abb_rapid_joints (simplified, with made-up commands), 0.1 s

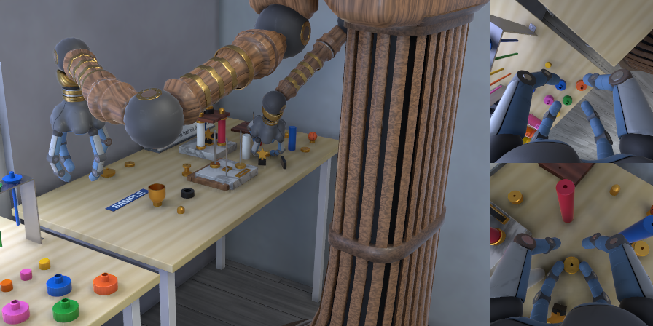R joints 54 80 -136 117 23 -80 -90, 591 -377 34, 45 -43 -79, -89 -13 -44, 59, tips 0 -42 179, 42 0 179, 1 37 179, -35 -1 180. L joints 100 77 -90 123 79 -96 112, 446 560 268, 0 0 -100, 0 -100 0, 69, tips 0 45 179, 44 0 179, 0 -44 179, -44 0 179. Torso joints 385. Base. Camera -778 1442 874, 58 -72 -37, -77 -63 2
T_ROB_R: MoveAbsJ [53.5,80.2,-136.1,116.9,23.2,-80.4,-90.5], v10, fine, tool0;
T_ROB_R: g_MoveTo 59.0;
T_ROB_R: Set_thumb [0.0,-41.8,179.4];
T_ROB_R: Set_index [41.8,0.0,179.0];
T_ROB_R: Set_middle [1.4,36.8,179.4];
T_ROB_R: Set_ring [-34.7,-1.2,179.9];
T_ROB_L: MoveAbsJ [99.8,77.2,-90.4,122.9,78.7,-96.5,112.2], v10, fine, tool0;
T_ROB_L: g_MoveTo 69.2;
T_ROB_L: Set_thumb [0.0,44.6,178.7];
T_ROB_L: Set_index [44.2,0.0,178.9];
T_ROB_L: Set_middle [0.0,-44.2,178.9];
T_ROB_L: Set_ring [-44.2,0.0,178.9];
Set_torso [384.7];
Set_base [0.0,0.0,0.0];

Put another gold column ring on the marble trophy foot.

T_ROB_R: g_MoveTo 42.7;
T_ROB_R: Set_thumb [0.0,-41.7,179.4];
T_ROB_R: Set_index [42.1,0.0,179.1];
T_ROB_R: Set_middle [-1.6,28.8,178.4];
T_ROB_R: Set_ring [-28.7,0.8,176.9];
T_ROB_L: g_MoveTo 69.7;
T_ROB_L: Set_thumb [0.0,45.1,179.1];
T_ROB_L: Set_index [45.2,0.0,179.2];
T_ROB_L: Set_middle [0.0,-45.3,179.2];
T_ROB_L: Set_ring [-44.3,0.0,179.2];
